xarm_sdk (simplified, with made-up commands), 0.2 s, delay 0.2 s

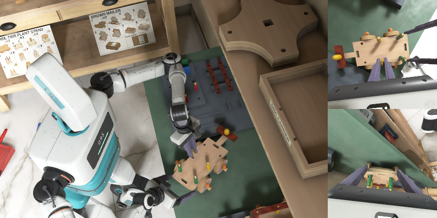R 420 22 61, 31 65 -70, -91 42 0, 110. L 437 152 116, 15 -8 -99, -43 -90 1, 15. Base. Camera 735 -601 1587, -27 52 -81, 95 30 -12
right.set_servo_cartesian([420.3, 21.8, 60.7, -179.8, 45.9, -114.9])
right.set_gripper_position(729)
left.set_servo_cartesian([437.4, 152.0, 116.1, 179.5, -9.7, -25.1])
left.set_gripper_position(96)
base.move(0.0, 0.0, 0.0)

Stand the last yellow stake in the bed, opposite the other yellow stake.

right.set_servo_cartesian([420.3, 21.4, 61.0, -179.8, 46.0, -115.0])
right.set_gripper_position(662)
left.set_servo_cartesian([437.6, 151.9, 105.8, 179.5, -9.7, -25.1])
left.set_gripper_position(43)
base.move(-0.1, 0.1, 0.0)
